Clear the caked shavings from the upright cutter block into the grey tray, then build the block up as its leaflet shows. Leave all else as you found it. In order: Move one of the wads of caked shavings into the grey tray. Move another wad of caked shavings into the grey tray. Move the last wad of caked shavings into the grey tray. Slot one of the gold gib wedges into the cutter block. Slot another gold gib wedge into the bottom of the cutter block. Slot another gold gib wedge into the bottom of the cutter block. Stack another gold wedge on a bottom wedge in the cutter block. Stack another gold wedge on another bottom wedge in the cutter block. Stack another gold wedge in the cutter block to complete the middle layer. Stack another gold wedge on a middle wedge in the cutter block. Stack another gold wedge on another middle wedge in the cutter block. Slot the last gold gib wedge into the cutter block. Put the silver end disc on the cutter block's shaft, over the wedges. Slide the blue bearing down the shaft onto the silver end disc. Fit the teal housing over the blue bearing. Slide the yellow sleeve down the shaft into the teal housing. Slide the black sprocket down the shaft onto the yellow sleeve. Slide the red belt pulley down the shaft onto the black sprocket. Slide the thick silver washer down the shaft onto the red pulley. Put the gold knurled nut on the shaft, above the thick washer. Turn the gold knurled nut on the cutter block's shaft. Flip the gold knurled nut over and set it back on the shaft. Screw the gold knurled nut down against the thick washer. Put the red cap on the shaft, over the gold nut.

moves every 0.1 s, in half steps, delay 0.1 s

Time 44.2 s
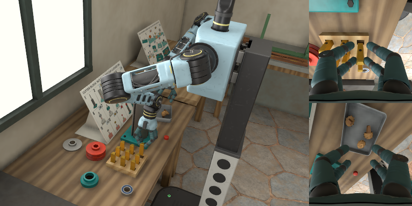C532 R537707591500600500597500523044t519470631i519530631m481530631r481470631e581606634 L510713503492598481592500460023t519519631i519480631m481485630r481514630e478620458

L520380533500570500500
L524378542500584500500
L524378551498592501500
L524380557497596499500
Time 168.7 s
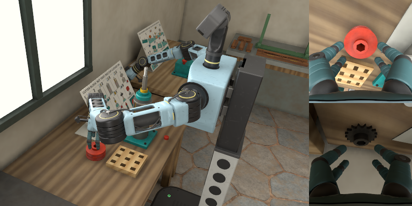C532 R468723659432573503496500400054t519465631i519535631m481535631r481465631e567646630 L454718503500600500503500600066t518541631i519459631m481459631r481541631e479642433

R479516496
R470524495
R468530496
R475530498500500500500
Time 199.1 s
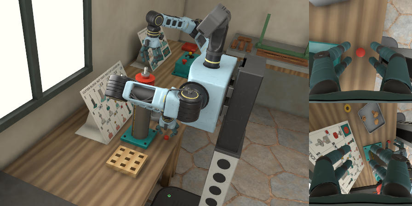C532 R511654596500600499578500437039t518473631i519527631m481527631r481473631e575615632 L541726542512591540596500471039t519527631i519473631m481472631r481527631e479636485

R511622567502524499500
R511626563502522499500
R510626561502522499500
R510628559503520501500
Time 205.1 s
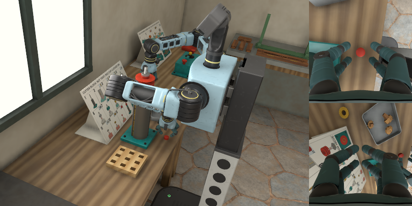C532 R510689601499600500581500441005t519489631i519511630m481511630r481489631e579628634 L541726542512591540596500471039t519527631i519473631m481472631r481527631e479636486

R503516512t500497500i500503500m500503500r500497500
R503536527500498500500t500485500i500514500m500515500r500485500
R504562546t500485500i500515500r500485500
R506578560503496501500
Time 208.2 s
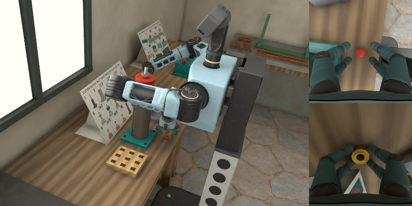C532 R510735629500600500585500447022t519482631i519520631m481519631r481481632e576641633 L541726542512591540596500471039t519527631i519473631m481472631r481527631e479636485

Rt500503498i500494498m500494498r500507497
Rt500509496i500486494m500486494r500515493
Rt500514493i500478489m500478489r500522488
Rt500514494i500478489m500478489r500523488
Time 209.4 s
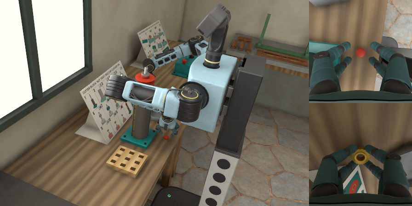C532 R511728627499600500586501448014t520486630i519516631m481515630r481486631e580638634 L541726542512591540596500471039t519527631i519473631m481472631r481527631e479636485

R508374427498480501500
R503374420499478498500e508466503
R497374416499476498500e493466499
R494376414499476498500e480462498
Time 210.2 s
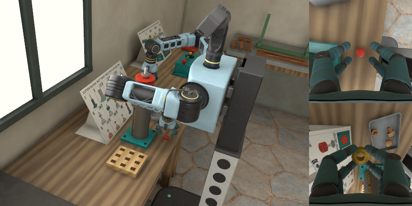C532 R511690604498600499595502469014t520486630i519516631m481515630r481486631e582628635 L541726542512591540596500471039t519527631i519473631m481472631r481527631e479636485

R491380406499476498500
R491380406499476498500
R490382404499476498500e434442473
R490382404499476498500e434438467
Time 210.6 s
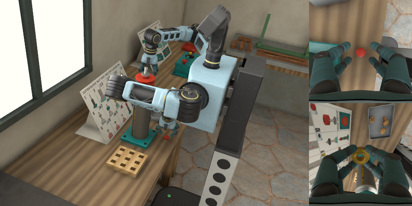C532 R509671590499600500598501482014t520486630i519516631m481515630r481486631e573621632 L541726542512591540596500471039t519527631i519473631m481472631r481527631e479636486

R490382404497476499500e433436461
R491382402498476501500e433440455
R490382400498476501500e434438447
R491386397498474501500e433440439
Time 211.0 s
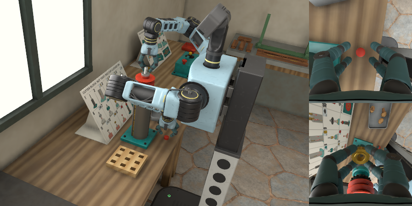C532 R507652575499600499600501494014t520486630i519516631m481515630r481486631e563611627 L541726542512591540596500471039t519527631i519473631m481472631r481527631e479636486

R491394391500474500500e433438429
R492404384499472498500e433440420
R494422383501472497500e436446416
R496446389502474499500t499511496i501478490m501481491r501521490e444458419
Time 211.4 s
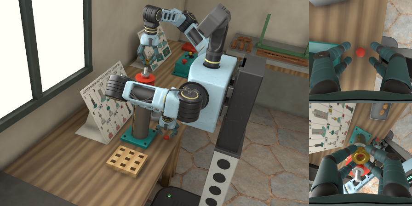C532 R505635559499600499600501508014t520486630i519516631m481515630r481486631e552601616 L541726542512591540596500471039t519527631i519473631m481472631r481527631e479636486

R500474407502478499500e456474436
R501502435
R501514462498492501500
R501512482498496501500
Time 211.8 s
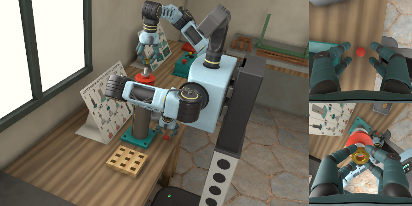C532 R505629543500600501598500521014t520486630i519516631m481515630r481486631e544596605 L541726542512591540596500471039t519527631i519473631m481472631r481527631e479636486

hold
hold
hold
Ri501478490m501481492r501521490
R502500499i501478490m501481492r501521490
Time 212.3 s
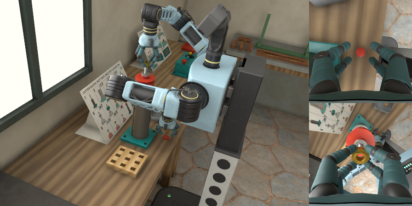C532 R505631541500600500597500523014t520486630i519516631m481515630r481486631e543596604 L541726542512591540596500471039t519527631i519473631m481472631r481527631e479636486

R504500500i501478490m501481492r501521490
Ri501478489m501481491r501521489
Ri501478490m501481491r501521490
Ri501478490m501481491r501521490
R502500499i501478490m501481491r501521490
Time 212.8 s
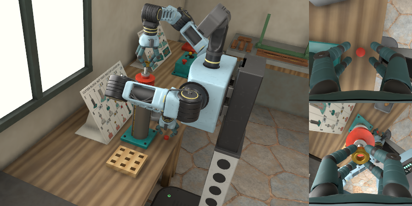C532 R505631542500600500597500523014t520486630i519516631m481514630r481486631e543596604 L541726542512591540596500471039t519527631i519473631m481472631r481527631e479636486

Ri501478490m502481491r501521490
Rt498512496i502478490m502481491r502521490
Ri502478489m502481491r502521490
R501504497i502478489m502481491r502521490
R501512497i502478489m502481491r502521490
R501518497t499512495i502478489m502481491r502521490
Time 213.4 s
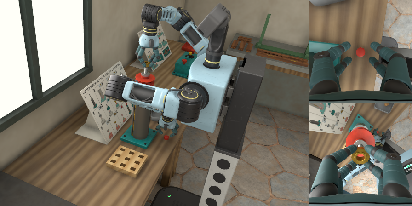C532 R505632542500600500597500523014t519486630i519516630m481515630r481486631e543596605 L541726542512591540596500471039t519527631i519473631m481472631r481527631e479636486

R502520499i502478489m502481491r502521490
R502522499i502478489m502481491r502521490
R502524499i502478489m502481491r502521490
R502526499i502478489m502481491r502521490
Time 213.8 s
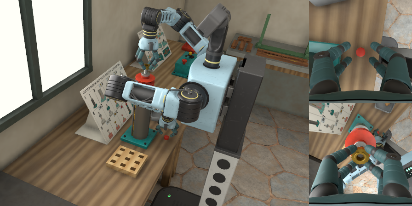C532 R505635542500600500597500523014t519486630i519516630m481515630r481486631e543598605 L541726542512591540596500471039t519527631i519473631m481472631r481527631e479636486

R502524499i502478489m502481491r502521490
R502518499i502478489m502481491r502521490
Ri502478489m502481491r502521490
Ri502478489m502481491r502521490
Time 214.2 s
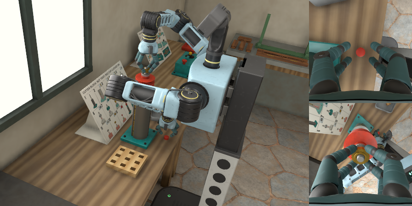C532 R505639542500600500597500523014t519486630i519516630m481515630r481486631e542600606 L541726542512591540596500471039t519527631i519473631m481472631r481527631e479636486

Ri502478489m502481491r502521490
Ri502478489m502481491r502521490
Ri502478489m502481491r502521490
R501498497500504500500i502478489m502481491r502521490
R501498497500526500500i502478489m502481491r502521490e506488498
R501498497502554499500i502478489m502481491r502521490
R502500499502590499500i502478489m502481491r502521490e516474496
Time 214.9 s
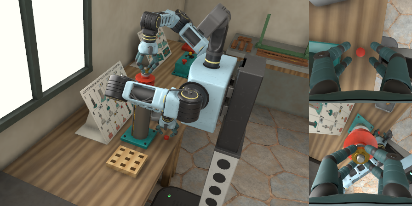C532 R505639542500600500598500521014t519486630i519516630m481515630r481486631e542600606 L541726542512591540596500471039t519527631i519473631m481472631r481527631e479636486

R502500499502618499500i502478489m502481491r502521490
R502498499501638502500i502478489m502481491r502521490e523464492
R502498499501646502500i502478489m502481491r502521490
R504498498500650500500i502478489m502481491r502521490e528460488
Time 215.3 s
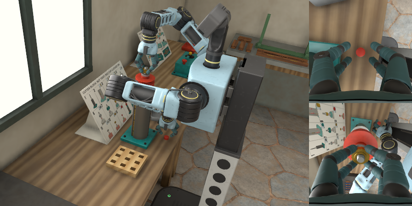C532 R505639542500600500593500464014t519486630i519516630m481515630r481486631e545595605 L541726542512591540596500471039t519527631i519473631m481472631r481527631e479636486

R504498498500650500500i502478489m502481491r502521490
R502498499500650500500i502478489m502481491r502521490e528460484
R501498497500650500500i502478489m502481491r502521490
R501498497500650500500i502478489m502481491r502521490e528460479
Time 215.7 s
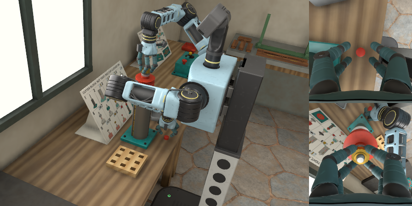C532 R505639542500600500537500407014t519486630i519516630m481515630r481486631e549589603 L541726542512591540596500471039t519527631i519473631m481472631r481527631e479636486

R502498499500650500500i502478489m502481491r502521490
R502498499500650500500i502478489m502481491r502521490e533460475
R502498499500650500500i502478489m502481491r502521490
R502498499500650500500i502478489m502481491r502521490
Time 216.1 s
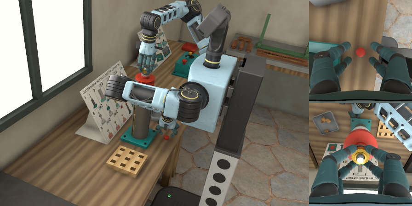C532 R505640542501600500457500410014t519486630i519516630m481515630r481486631e553583600 L541726542512591540596500471039t519527631i519473631m481472631r481527631e479636486

R502498499501650502500i502478489m502481491r502521490
R501498497501650502500i502478489m502481491r502521490e511486489
R502498499500650500500i502478489m502481491r502521490e503496497
R502498499500650500500i502478489m502481491r502521490e499500503
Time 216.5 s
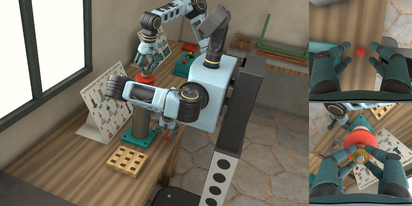C532 R505639542500600500405500470014t519486630i519516630m481515630r481486631e558578596 L541726542512591540596500471039t519527631i519473631m481472631r481527631e479636486

R502500499500650500500i502478489m502481491r502521490e500500500
R501500497500650500500i502478489m502481491r502521490e498502501
R503500497501650502500i502478489m502481491r502521490e498502501
R501498497501650502500i502478489m502481491r502521490e500500500
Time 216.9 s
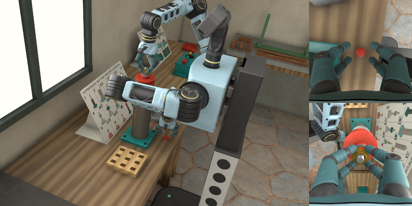C532 R505640542500600500413501549014t519486630i519516630m481514630r481486631e558578596 L541726542512591540596500471039t519527631i519473631m481472631r481527631e479636486

R502498499500650500500i502478489m502481491r502521490e501498497
R501498497500650500500i502478489m502481491r502521490
R501500497500646500500i502478489m502481491r502521490e511486485
R501500497500630500500i502478489m502481491r502521490e509488485
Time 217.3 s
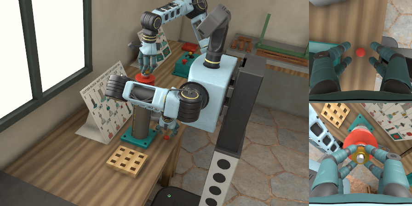C532 R505640542500600499477501597014t519486630i519516630m481514630r481486631e558577596 L541726542512591540596500471039t519527631i519473631m481472631r481527631e479636486

R501498497500606500500i502478489m502481491r502521490
R502498499500568500500i502478489m502481491r502521490
Ri502478489m502481491r502521490
R502500499500514500500i502478489m502481491r502521490
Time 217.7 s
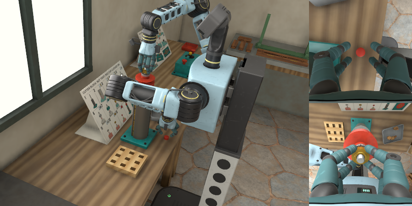C532 R505640542500600499539501592014t519486630i519516630m481515630r481486631e560575594 L541726542512591540596500471039t519527631i519473631m481472631r481527631e479636486

Ri502478489m502481491r502521490
Ri502478489m502481491r502521490
R501498497i502478489m502481491r502521490
Rt499509497i502483493m502485494r502516493
R501498497502496499500t500503499i501494498m501495498r501506498
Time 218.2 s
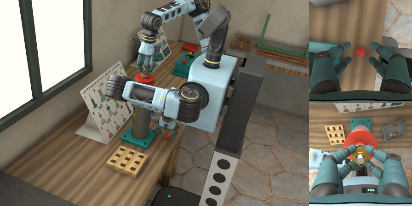C532 R505640542500600499544501590014t519486630i519516630m481515630r481486631e560575594 L541726542512591540596500471039t519527631i519473631m481472631r481527631e479636486

R502500499502490499500t500499500i500501500m500501500r500499500
R502500499500482500500t500497500i500503500m500503500r500497500
R502500499500472500500t500495500i500505500m500505500r500495500
R502498499500454500500t499490500i500509500m500509500r500490500
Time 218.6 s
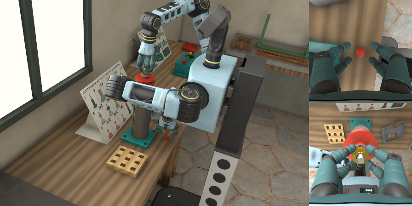C532 R505640542500600500539500592019t519483631i519519631m481518631r481483631e560575594 L541726542512591540596500471039t519527631i519473631m481472631r481527631e479636486

R502498499500432500500t499491500i500509500m500510500r500490500
R501498497500404500500t499494500i500505500m500506500r500494500e478526525
R502500499500382500500t500498500i500501500m500502500r500498500
R502500499500366500500e472534527
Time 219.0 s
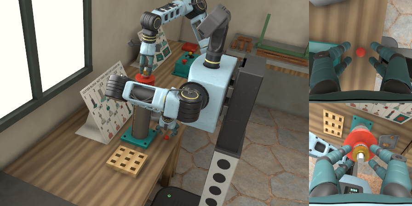C532 R505640542500600500501500600036t519474631i519527631m481526631r481474631e557578597 L541726542512591540596500471039t519527631i519473631m481472631r481527631e479636486

R502500499500360500500
R502500499498358501500
R502500499498358501500e471540523
R502500499500356500500
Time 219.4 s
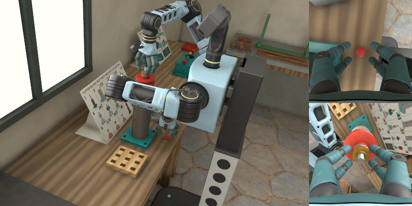C532 R505640542500600500431500573036t519474631i519526631m481526631r481474631e553584601 L541726542512591540596500471039t519527631i519473631m481472631r481527631e479636486

R502500499500356500500
R501498497500356500500e473536514
R502498499500358500500
R502500499500358500500
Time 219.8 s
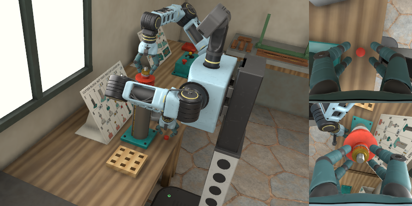C532 R505640542500600500400500502036t519474631i519526631m481526631r481474631e548590604 L541726542512591540596500471039t519527631i519473631m481472631r481527631e479636486

R502500499500358500500e475536508
R502500499500356500500
R501500497500356500500
R501500497500356500500e477534503
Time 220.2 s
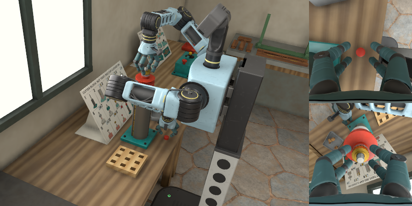C532 R505640542500600500428500431036t519474631i519526631m481526631r481474631e545596606 L541726542512591540596500471039t519527631i519473631m481472631r481527631e479636486

R501500497500358500500
R502500499500358500500
R504500498500358500500e478534500
R502500499502356499500e487518499
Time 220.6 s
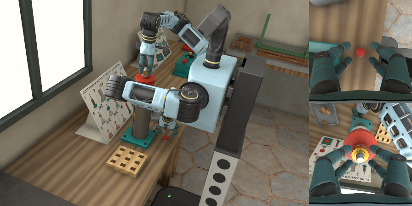C532 R505640542500600500497500400036t519474631i519526631m481526631r481474631e541602606 L541726542512591540596500471039t519527631i519473631m481472631r481527631e479636486

R501500497503356501500e493508499
R501498497501356502500e499498498
R503498497500356500500e502498499
R504498498500356500500e500502500
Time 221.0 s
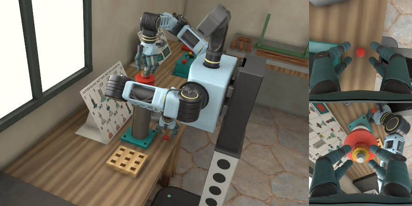C532 R505640541500600500569500428036t519474631i519526631m481526631r481474631e540604606 L541726542512591540596500471039t519527631i519473631m481472631r481527631e479636486

R502500499500358500500e500500500
R502500499500358500500e496508502
R502500499500358500500e501500502
R502498499500356500500e498504501
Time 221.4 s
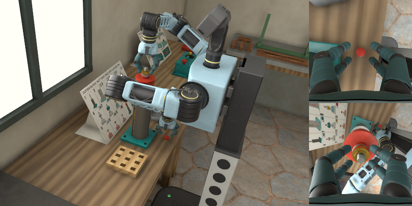C532 R505640542500600500600500498036t519474631i519526631m481526631r481474631e540604606 L541726542512591540596500471039t519527631i519473631m481472631r481527631e479636486

R502498499501360502500
R502498499501376502500
R504500498500398500500e488520498
R502500499500434500500
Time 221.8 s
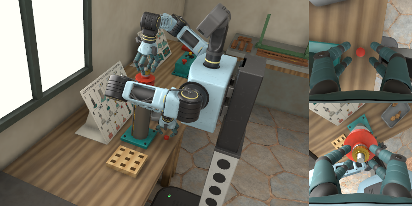C532 R505640542500600500576500565036t519474631i519526631m481526631r481474631e539605606 L541726542512591540596500471039t519527631i519473631m481472631r481527631e479636486

hold
hold
hold
hold
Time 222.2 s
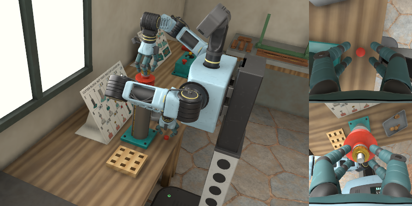C532 R505640542500600500560500580036t519474631i519526631m481526631r481474631e538607606 L541726542512591540596500471039t519527631i519473631m481472631r481527631e479636486

hold
R502500499500506500500t500511500i500488500m500489500r500512500
R502500499500516500500
R503500497500540500500t500511500i500488500m500489500r500513500
R503498497500566500500t500501500i500498499m500498499r500503499e509484501
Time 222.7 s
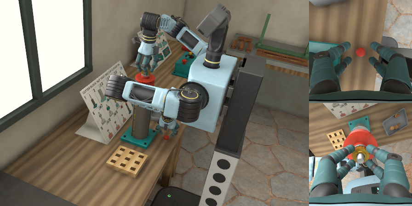C532 R505640542500600500563500577018t519483631i519517631m481518631r481482632e538607606 L541726542512591540596500471039t519527631i519473631m481472631r481527631e479636486

R501498497500596500500t500503498i500492497m500492497r500509496
R502500499500620500500t500508496i500485493m500485493r500516492e517470499
R502500499500634500500t500513494i500479490m500479490r500522489
R502498499500642500500t500511495m500480491r500520490
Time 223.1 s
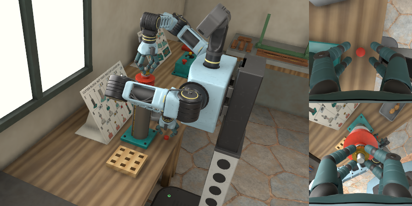C532 R505640542500600500593500535014t519485630i519516630m481516630r481484631e540604606 L541726542512591540596500471039t519527631i519473631m481472631r481527631e479636486

R502498499500644500500e520464496
R502500499500644500500r500520491
R501502497500646500500i500486493m500484493
R501504497500646500500i500485493r500517492e522464491
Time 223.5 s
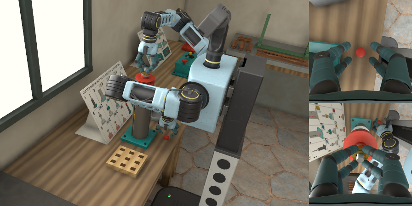C532 R505639542500600500591500459007t520489628i519511628m481512628r481487629e543599606 L541726542512591540596500471039t519527631i519473631m481472631r481527631e479636486

R500504500500646500500
R500504500500646500500e523462488
R500504500500646500500
R502504499500646500500e524464485
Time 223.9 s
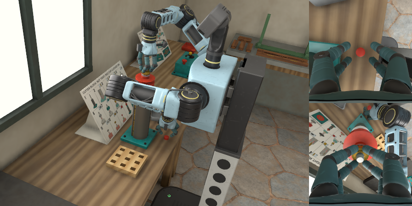C532 R505639541500600500534500406006t520489628i519511628m481512628r481487629e546593605 L541726542512591540596500471039t519527631i519473631m481472631r481527631e479636486

R502504499499644498500
R502504499499644498500e527462482
R502504499499644498500
R502504499500646500500e529460477
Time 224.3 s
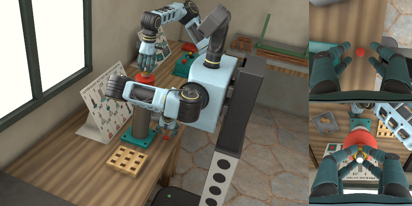C532 R505639541500600500457500410006t520489628i519511629m481512628r481487629e550587603 L541726542512591540596500471039t519527631i519473631m481472631r481527631e479636486

R503504501500646500500
R503504501500646500500e531462472
R502504499500646500500
R502504499500646500500e519476479
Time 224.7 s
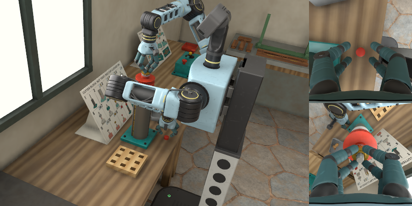C532 R505639541500600500409500458006t520489628i519511629m481512628r481487629e555581599 L541726542512591540596500471039t519527631i519473631m481472631r481527631e479636486

R502506499500646500500e507490491
R504506498500646500500e500500500
R504506498500644500500e498502501
R504506498500644500500e498502501
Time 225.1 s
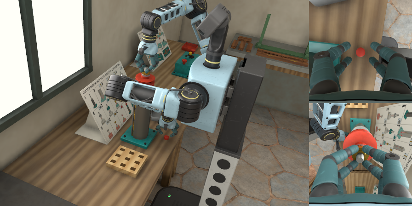C532 R505639542500600500411500545006t520489628i519511629m481512628r481487629e558578596 L541726542512591540596500471039t519527631i519473631m481472631r481527631e479636486

R504506498500644500500e497504503
R502506499500646500500
R502506499500646500500e501498497
R501506497500642500500
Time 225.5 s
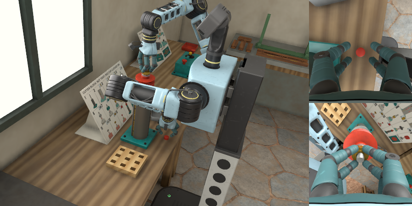C532 R505639542500600500460500592006t520489628i519511629m481512628r481487629e558578596 L541726542512591540596500471039t519527631i519473631m481472631r481527631e479636486

R501506497500626500500
R501506497500602500500
R501506497500566500500
R503506497500536500500
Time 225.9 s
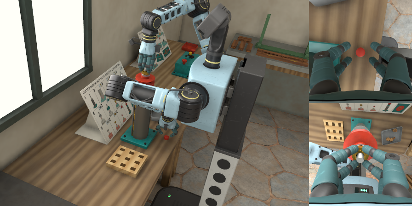C532 R505639542500600500535500594006t520489628i519511629m481512628r481487629e560576594 L541726542512591540596500471039t519527631i519473631m481472631r481527631e479636486

hold
R501506497
hold
hold
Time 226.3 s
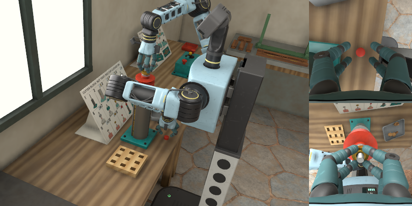C532 R505639542500600500545500589006t520489628i519511628m481512628r481487629e561575593 L541726542512591540596500471039t519527631i519473631m481472631r481527631e479636486

R501500497500500500500
hold
hold
hold
R501500497500500500500
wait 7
R501502497500494500500t499506498
R501506497501486502500t499502499i500491496m500491496r500511495
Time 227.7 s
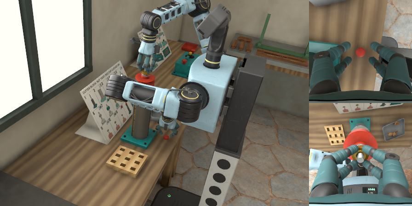C532 R505639542500600500545500589006t520489628i519511629m481512628r481487629e560575593 L541726542512591540596500471039t519527631i519473631m481472631r481527631e479636486

R501506497501478502500t499494502i500503501m500503501r500499500
R501506497500470500500t499487503i500513502m500512502r500489502
R501506497500452500500t499485503i500515503m500515503r500486502
R502506499500432500500t499486502i500516502m500517503r500485502
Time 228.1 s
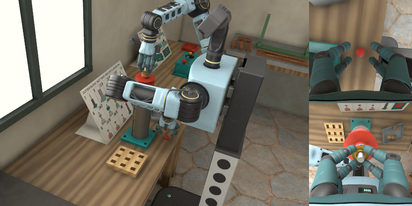C532 R505639541500600500534500594018t519481630i519516629m481516629r481483630e560576594 L541726542512591540596500471039t519527631i519473631m481472631r481527631e479636486

R502502499500404500500t500495501m500510502r500491501e478526525
R503500501500382500500t500499500i500503500m500503500r500498500
R502500499500366500500t500502500i500499500m500499500e470534528
R502500499500360500500
